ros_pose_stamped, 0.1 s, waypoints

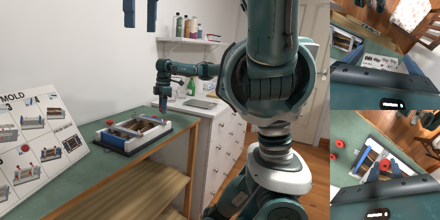R 416 -201 973, 0 0 -100, -58 81 0, 31. L 332 252 1308, 0 0 -100, 0 100 0, 110. Base. Camera 125 728 1262, 28 -92 -28, -95 -30 4
right_pose: {position: {x: 0.4159, y: -0.2008, z: 0.9733}, orientation: {x: 0.306, y: -0.952, z: 0.000, w: 0.001}}
right_gripper: {position: 0.0309}
left_pose: {position: {x: 0.3317, y: 0.2517, z: 1.3085}, orientation: {x: 0.000, y: 1.000, z: 0.000, w: 0.000}}
left_gripper: {position: 0.1100}
base: {forward: 0.0000, left: 0.0000, turn_left: 0.000}

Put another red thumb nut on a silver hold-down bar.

right_pose: {position: {x: 0.4164, y: -0.2024, z: 0.9643}, orientation: {x: 0.306, y: -0.952, z: 0.000, w: 0.001}}
right_gripper: {position: 0.0003}
base: {forward: 0.0002, left: 0.0000, turn_left: 0.000}
